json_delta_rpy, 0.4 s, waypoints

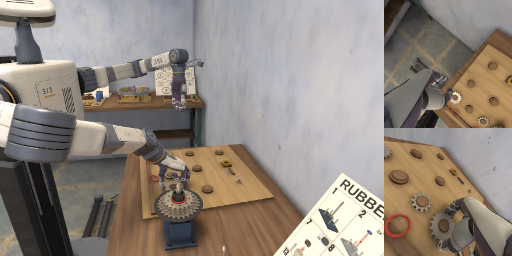R 524 19 34, 1 -2 -100, 76 65 0, 66, tips 15 6 124, 24 88 125, 6 87 125, -10 40 66, -21 39 59. L 470 363 239, 12 -67 -74, 13 -73 68, 31, tips 24 -57 117, 21 -103 125, 4 -103 125, -12 -104 122, -28 -102 103. Base. Camera 734 -654 526, -19 91 -36, 98 21 0

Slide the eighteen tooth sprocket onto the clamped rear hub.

{"right": {"position": {"x": 0.0, "y": 0.2, "z": -2.3}, "rotation": {"roll": 0.6, "pitch": -0.1, "yaw": -0.1}, "grip": 0.70, "thumb": {"thumb_x": -0.2, "thumb_y": 2.4, "thumb_z": 0.0}, "index": {"index_x": 0.0, "index_y": 0.2, "index_z": 0.0}, "middle": {"middle_x": 0.5, "middle_y": -1.9, "middle_z": -0.1}, "ring": {"ring_x": 0.0, "ring_y": -0.1, "ring_z": 0.0}, "little": {"little_x": 0.2, "little_y": 0.0, "little_z": 0.0}}, "left": {"position": {"x": 0.1, "y": 0.0, "z": 0.2}, "thumb": {"thumb_x": 0.0, "thumb_y": -0.1, "thumb_z": 0.0}, "index": {"index_x": -0.1, "index_y": 0.1, "index_z": 0.3}, "middle": {"middle_x": -0.1, "middle_y": -0.4, "middle_z": 0.2}, "ring": {"ring_x": -0.1, "ring_y": 0.0, "ring_z": 0.0}, "little": {"little_x": -0.5, "little_y": -0.2, "little_z": 0.2}}, "base": {"forward": -0.2, "left": 0.5, "turn_left": 0.0}}
